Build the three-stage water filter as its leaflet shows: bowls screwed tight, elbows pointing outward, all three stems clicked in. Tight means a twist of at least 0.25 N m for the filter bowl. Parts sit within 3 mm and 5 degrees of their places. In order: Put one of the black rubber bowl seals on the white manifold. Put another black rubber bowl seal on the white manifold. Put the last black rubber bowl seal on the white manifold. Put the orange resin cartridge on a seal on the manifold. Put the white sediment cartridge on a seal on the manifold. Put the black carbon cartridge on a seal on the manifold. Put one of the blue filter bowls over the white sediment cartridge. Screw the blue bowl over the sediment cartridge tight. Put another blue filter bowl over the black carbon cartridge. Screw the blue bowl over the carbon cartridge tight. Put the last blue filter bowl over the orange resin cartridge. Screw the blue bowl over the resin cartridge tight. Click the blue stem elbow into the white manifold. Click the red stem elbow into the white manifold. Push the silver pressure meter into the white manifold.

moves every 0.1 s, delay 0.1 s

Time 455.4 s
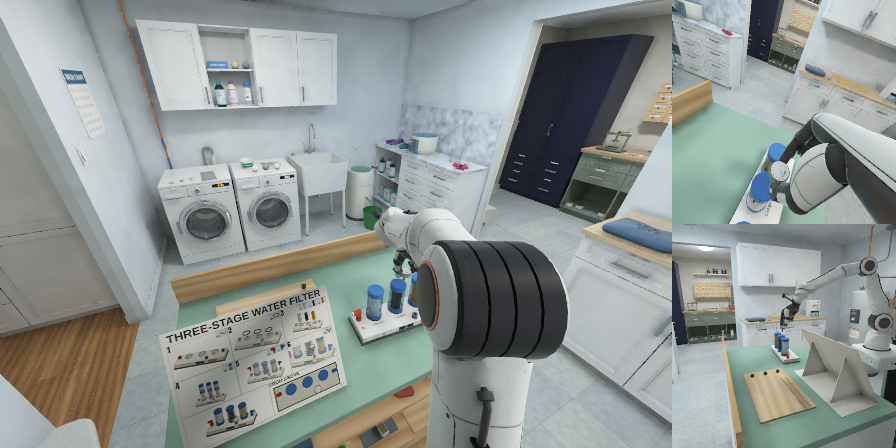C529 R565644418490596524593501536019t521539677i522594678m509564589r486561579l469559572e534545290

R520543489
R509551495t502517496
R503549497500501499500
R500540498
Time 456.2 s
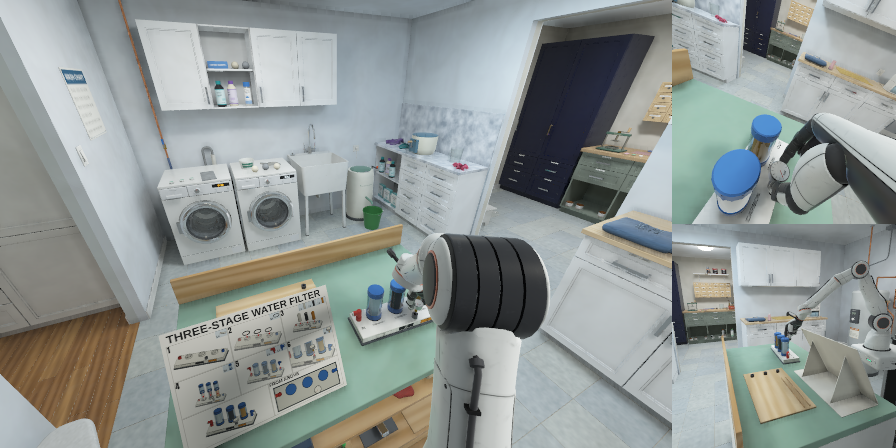C529 R573673413490597524593501536018t521539677i522594678m509564589r486561579l469559572e537550300

hold
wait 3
R500499500
hold
hold
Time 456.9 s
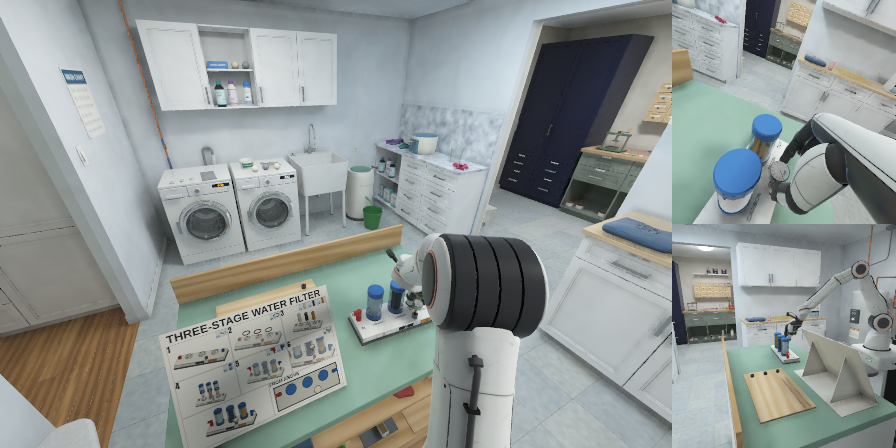C529 R572673414491597524594500535018t521539677i522594678m509564589r486561579l469559572e537550301

hold
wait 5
R499500498501500499500
R499500497501501498500
R498500496502501497500
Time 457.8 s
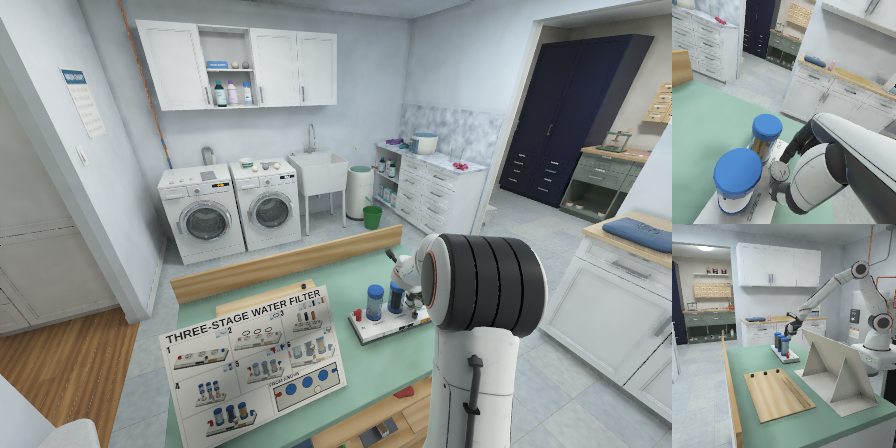C529 R572674413492597525594499535018t521539677i522594678m509564589r486561579l469559572e537550301

R498500496502501497500
R498501496502501498500
R499503498501501499500
R500504499
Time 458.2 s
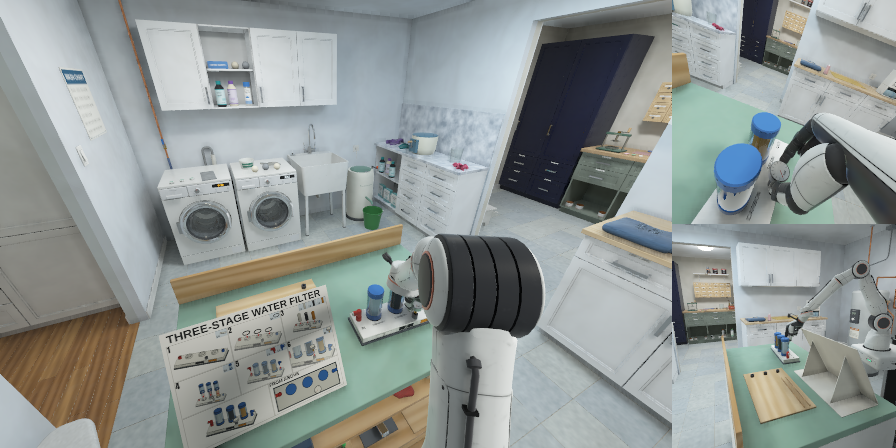C529 R572674413495596527594495534018t521539677i522594678m509564589r486561579l469559572e536550300

R500504500
R500503499
R500503499
R501503499
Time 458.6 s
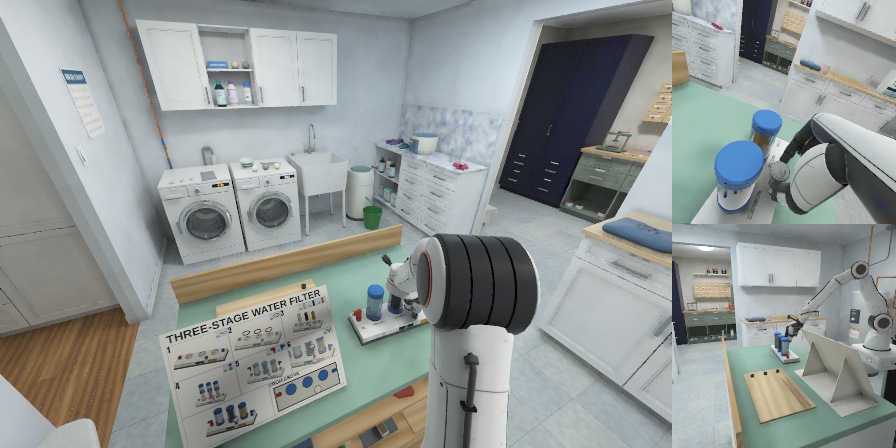C529 R572676413496596527594495533019t521539677i522594678m509564589r486561579l469559572e536550302

R501504499
R500504499
R500504499
R500504499
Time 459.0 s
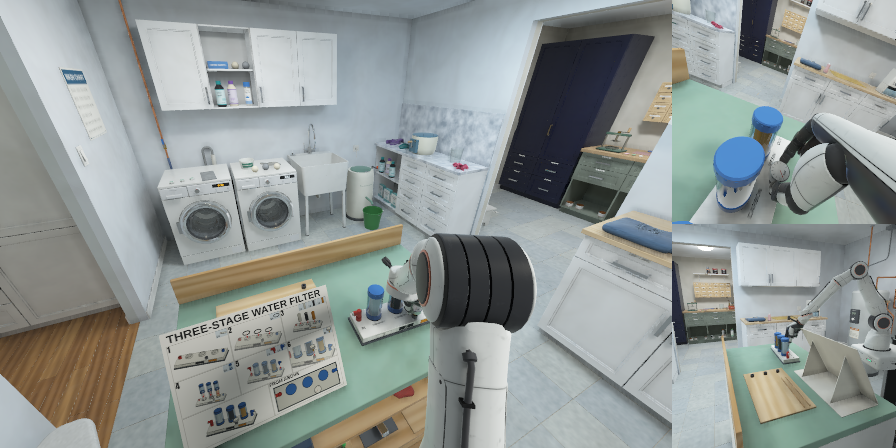C529 R572678413496596527594495533019t521539677i522594678m509564589r486561579l469559572e536551303

R500503499
R500502499
R501502499
R501503499
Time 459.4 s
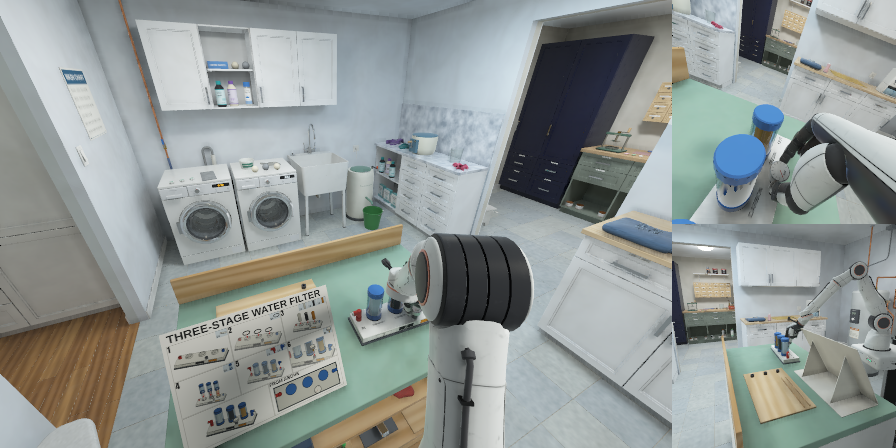C529 R572679413496596527594495533019t521539677i522594678m509564589r486561579l469559572e536551304

R500504499
hold
hold
R501500500
R501497500
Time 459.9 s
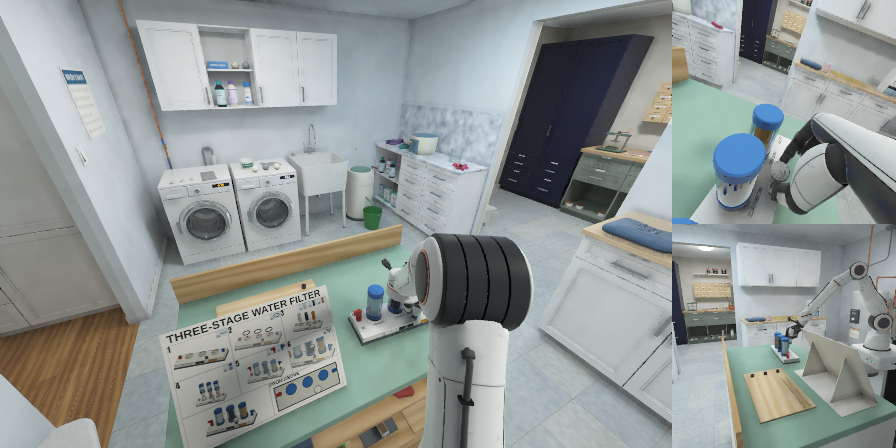C529 R572679413496596527594495533019t521539677i522594678m509564589r486561579l469559572e536551304

R500496499t503518495
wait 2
R501498500t502513497i501488497
R501500500t500505499i500496499
Rt500499500i500501500
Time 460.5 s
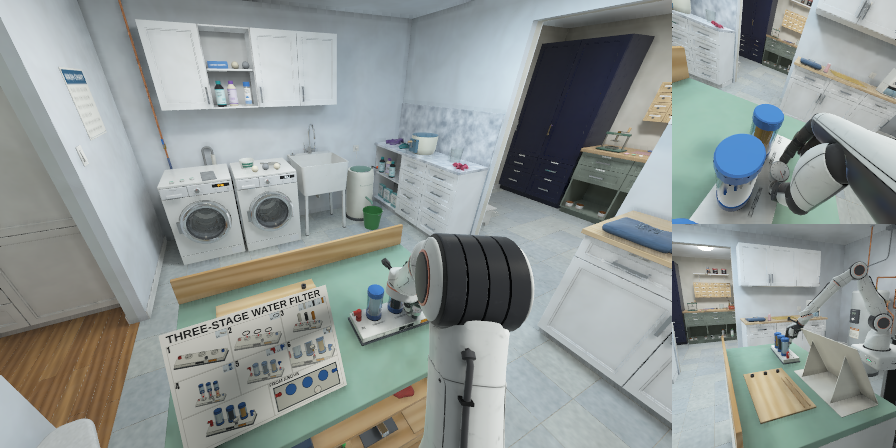C529 R572679413496596527594495533019t521538677i522594678m509564589r486561579l469559572e536551303

Ri500502500
R500500499t501499500i501502500
Rt501499500i501503500
Rt501494500i500506500m500499502r500499502l500499502
Rt500489499i499508500m500499508r500496504
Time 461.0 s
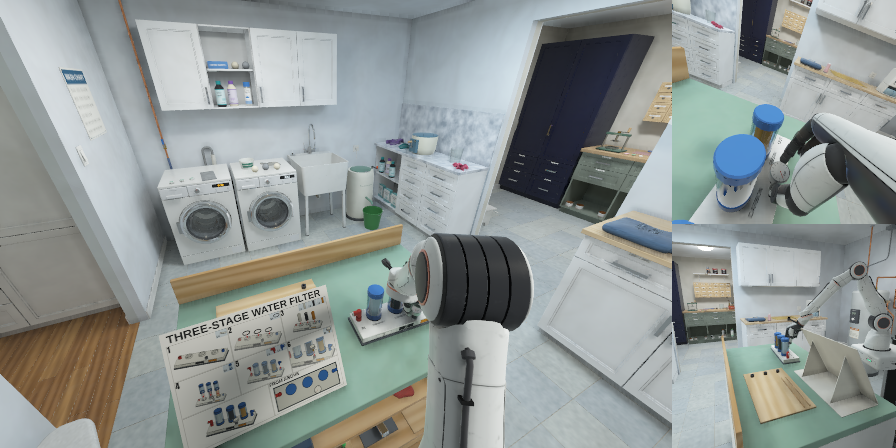C529 R572679413496596527594495533023t521536677i522597678m509564589r486561579l469559572e536551304

Rt500492500m500497510r500498509l501497507
Rm499498510r500499506l501498505
R500497499i500502500m499500508r500500504l501497505
R500486498r500500503l501499506
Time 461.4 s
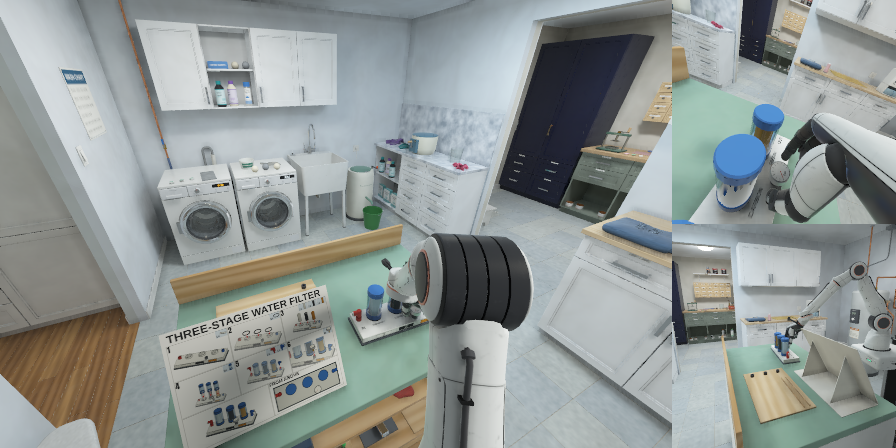C529 R572679413496596527594495533035t521527677i521605678m509561601r486558587l469556579e536551303

R501473498
R502460494m500500502r500500503
R503454490r500500503
R505451486r500500503l500500501
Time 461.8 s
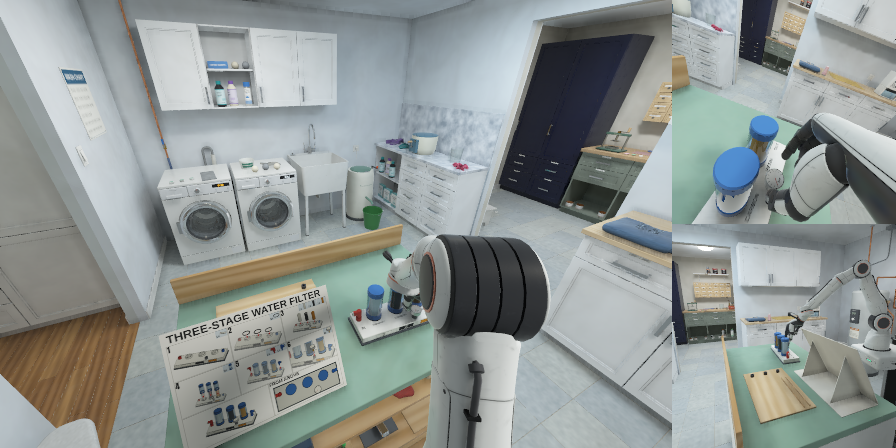C529 R572669412496596527594494533036t522527677i522606678m509562605r486558591l470555584e536548297

R506455483
R505464485
R504473489
R502486494
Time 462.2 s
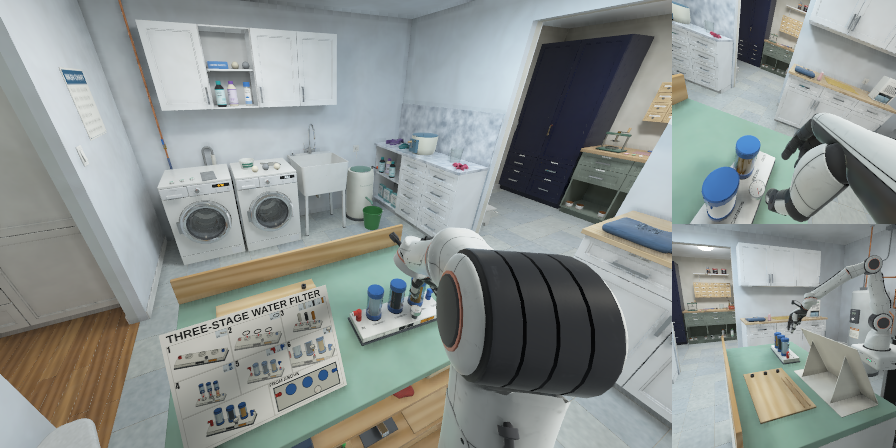C529 R574650406496596528594494533036t522527677i522606678m509561605r486558593l470555585e534543283

hold
hold
hold
hold
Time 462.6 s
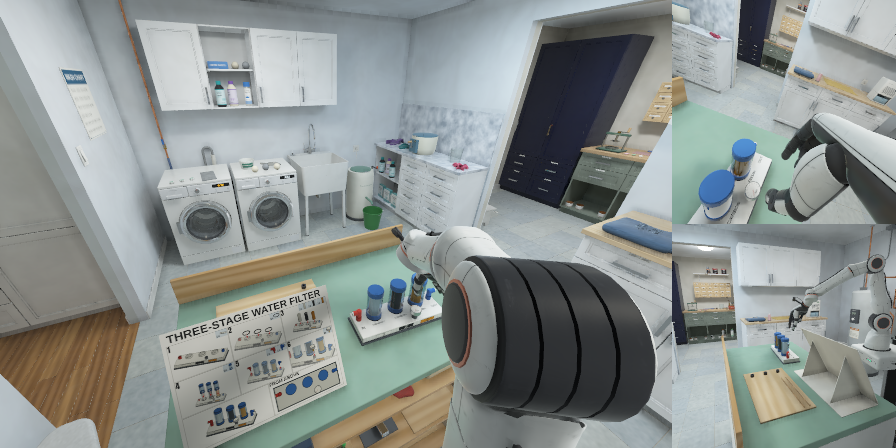C529 R575647404496596527594495533036t522527677i522606678m509561605r486558593l470555585e534542280

hold
hold
hold
hold
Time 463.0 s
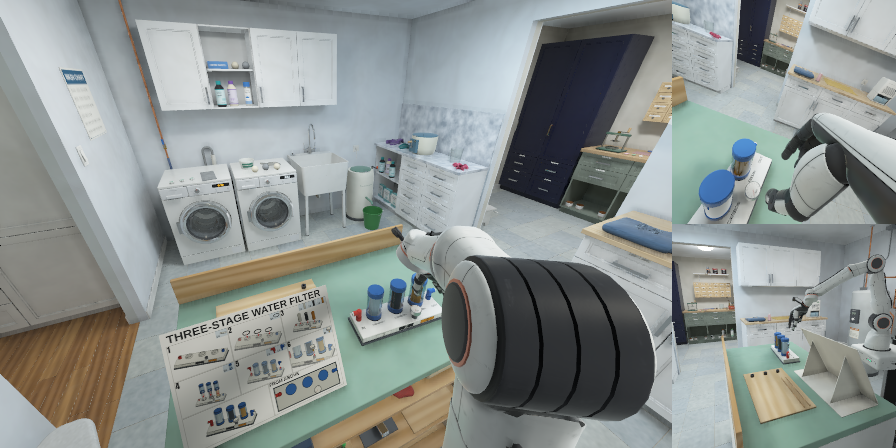C529 R575647404496596527594495533036t522527677i522606678m509561605r486558593l470555585e534542280

hold
hold
hold
hold
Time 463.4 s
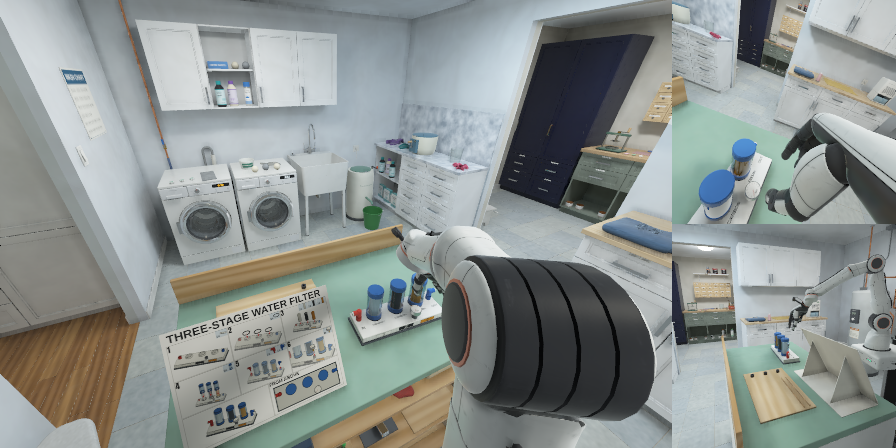C529 R575647404496596527594495533036t522527677i522606678m509561605r486558593l470555585e534542280

done
